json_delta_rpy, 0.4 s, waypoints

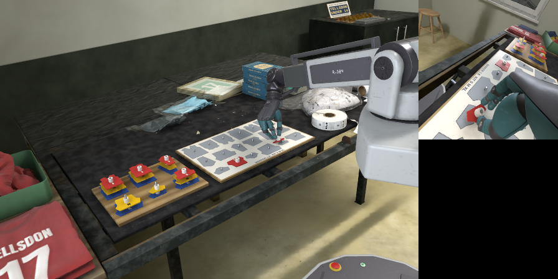R 462 -238 43, -30 9 -95, 36 93 -3, 19, tips 15 31 122, 24 64 123, 6 65 123, -8 32 78, -18 32 70. Base. Camera 84 985 662, 43 -79 -44, -89 -45 -8

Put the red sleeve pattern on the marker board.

{"arm": {"position": {"x": -4.5, "y": 1.4, "z": -11.2}, "rotation": {"roll": 0.1, "pitch": 0.1, "yaw": -0.1}, "grip": 0.08, "thumb": {"thumb_x": 0.1, "thumb_y": 3.7, "thumb_z": 0.1}, "index": {"index_x": 0.0, "index_y": -5.3, "index_z": -0.9}, "middle": {"middle_x": 0.0, "middle_y": -8.2, "middle_z": 0.0}, "ring": {"ring_x": 0.0, "ring_y": -0.1, "ring_z": -0.3}, "little": {"little_x": 0.4, "little_y": 0.3, "little_z": 0.5}}, "base": {"forward": 0.1, "left": -0.1, "turn_left": 0.0}}
